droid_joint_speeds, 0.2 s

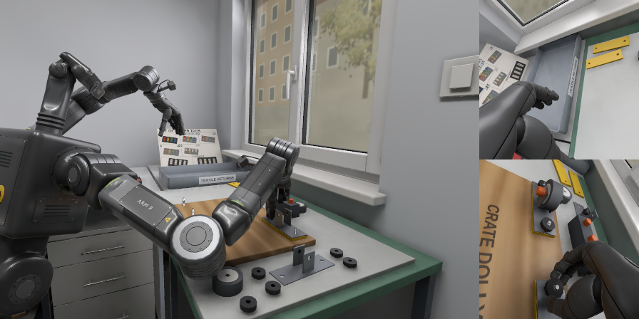R joints 9 70 41 95 89 -91 -29, 437 -544 57, 0 0 -100, 91 42 0, 21, tips 15 27 124, 23 64 125, 6 62 125, -10 40 64, -21 40 58. L joints 145 4 -84 83 91 -96 80, 497 -86 278, 0 0 -100, -100 0 0, 96, tips 15 12 123, 21 -106 124, 4 -106 125, -13 -107 122, -28 -104 102. Torso joints 104. Base. Camera -259 -816 335, 86 48 -15, 49 -87 2

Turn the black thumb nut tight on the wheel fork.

[0.00, 0.00, 0.00, 0.00, 0.00, 0.00, 0.00, 0.95, 0.006, 0.020, -0.010, 0.002, -0.019, -0.004, -0.003, -0.017, 0.000, 0.000, 0.000, -0.011, 0.000, 0.006, -0.002, 0.00, 0.00, 0.00, 0.00, 0.00, 0.00, 0.00, 0.00, 0.000, 0.000, 0.000, 0.000, 0.000, 0.000, 0.000, 0.000, 0.000, 0.000, 0.000, 0.000, 0.000, 0.000, 0.000, 0.000, 0.000, 0.000, 0.00]
